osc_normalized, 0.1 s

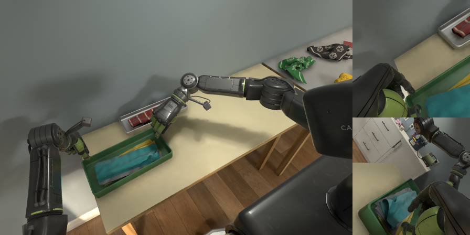R 527 72 878, 6 40 -91, -42 84 34, 9, tips 15 30 124, 15 65 126, 7 43 74, -10 40 66, -21 39 59. L 581 343 875, -20 -17 -96, -98 4 20, 10, tips 15 -29 124, 15 -65 126, 7 -43 74, -10 -40 66, -22 -39 59. Base. Camera 53 259 1515, 59 -32 -74, -50 -87 -2

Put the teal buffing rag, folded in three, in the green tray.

[-0.003, -0.022, 0.025, -0.008, 0.002, -0.024, 0.81, 0.000, 0.000, 0.000, 0.000, 0.000, 0.000, 0.000, 0.000, 0.000, 0.000, 0.000, 0.000, 0.000, 0.000, 0.000, -0.003, 0.008, 0.028, -0.003, -0.010, 0.000, 0.80, 0.000, 0.000, 0.000, 0.000, 0.000, 0.000, 0.000, 0.000, 0.000, 0.000, 0.000, 0.000, 0.000, 0.000, 0.000, 0.000, 0.000, 0.000]
